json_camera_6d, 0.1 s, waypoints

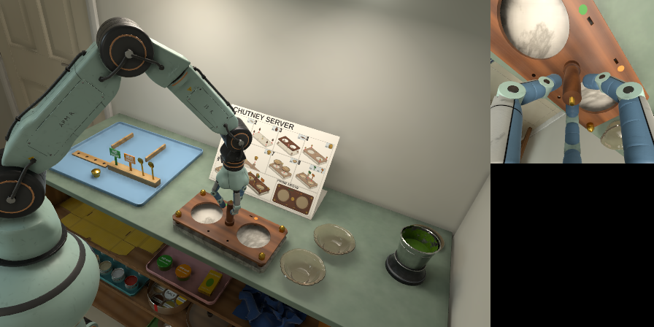R -44 128 1074, -7 82 57, 98 16 -11, 30, tips 0 -23 147, 20 12 147, -20 12 146. Base. Camera 831, 7 -82 -56
{"arm": {"position": [-0.044, 0.128, 1.074], "rotation": [0.181, -0.550, 0.816, 0.981, 0.163, -0.108], "gripper": 0.030, "thumb": [0.000, -0.023, 0.147], "index": [0.020, 0.012, 0.147], "middle": [-0.020, 0.012, 0.146]}, "base": [0.000, 0.000, 0.000]}

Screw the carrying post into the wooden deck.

{"arm": {"position": [-0.043, 0.128, 1.074], "rotation": [-0.691, -0.454, 0.563, 0.719, -0.348, 0.602], "gripper": 0.030, "thumb": [0.000, -0.022, 0.147], "index": [0.020, 0.012, 0.147], "middle": [-0.019, 0.012, 0.146]}, "base": [0.000, 0.000, 0.000]}
